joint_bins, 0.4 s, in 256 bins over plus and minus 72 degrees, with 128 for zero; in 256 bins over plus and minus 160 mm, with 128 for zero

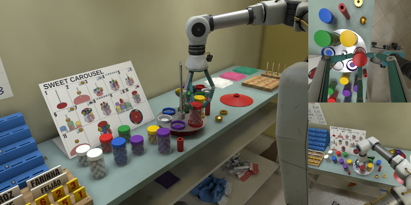R joints 119 55 -113 105 -78 83 75, 498 -223 133, 0 0 -100, -88 47 0, 44, tips 0 -27 199, 25 15 200, -25 16 199. Torso joints 287. Base. Camera -36 434 527, 70 -58 -41, -66 -75 -6

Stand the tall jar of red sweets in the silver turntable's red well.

132 127 129 128 132 132 128 74 128 124 128 131 130 128 125 129 128 128 128 128 128
